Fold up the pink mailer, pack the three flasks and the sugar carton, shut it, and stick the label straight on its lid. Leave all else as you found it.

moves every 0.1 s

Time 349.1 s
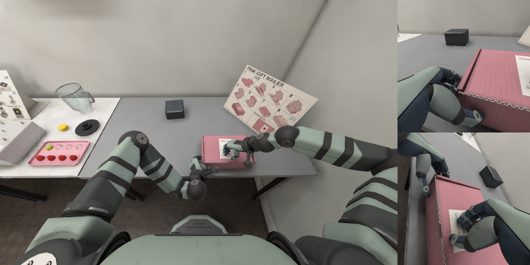C553 R536642323492599489431502572022t513522604i518556605m503556604r490557602e613572275 L507653319553571546566500425055t512496604i517426605m503429605r489433602e448591305 E500552

R500499498 L491498495
R500493498 L479496489500501500500
R499487499499500500500 L465494493500503501500t501495500i500503500r500495500
R499483499t500499500i500501500m500500499r500501499 L454494504500505502500t500499500i500500501m500499500
R500485499500501500500t500496500i500505500m500500498r500505499 L459495510499505502500t500499500r500495500
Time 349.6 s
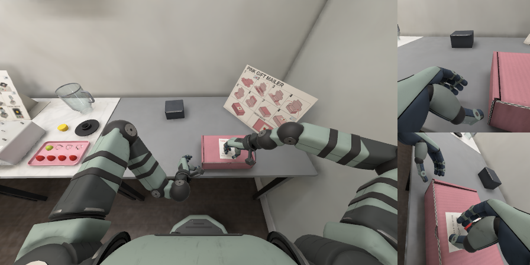C553 R536636322492599488431503572025t512522604i518557605m503561607r490557602e613569275 L492651318554572543562501421052t513493604i518429605m503429605r489429602e441581307 E500552

R502490499t500494500i500507500m500502498r500507499 L473497509499504502500i500499500
R503493499500502499500r500506500 L485498507500503501500
R504494499m500502500 L490499506500502501500
R504494499500502500500 L491499506500502501500
R503494499500502500500 L491499505500502501500
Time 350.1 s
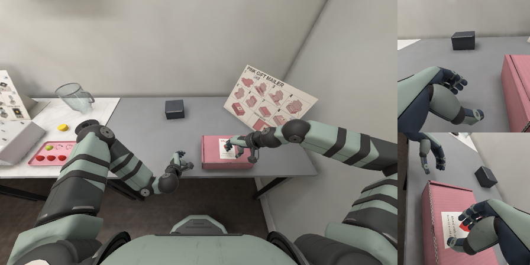C553 R539633322492599489433503574035t512516604i518563605m503564605r490563602e614567273 L485650323555574540558501418052t513493604i518428605m503428605r489428602e424582303 E500552

R502493499500502500500 L491499504500503500500
R503494499 L495499503499503499500
R503494499500502500500e501502498 L490498506500502500500e447560449
R504494499500502499500 L488497506501502501500e454556442
R504494499500502499500 L488497505501502501500e466543444
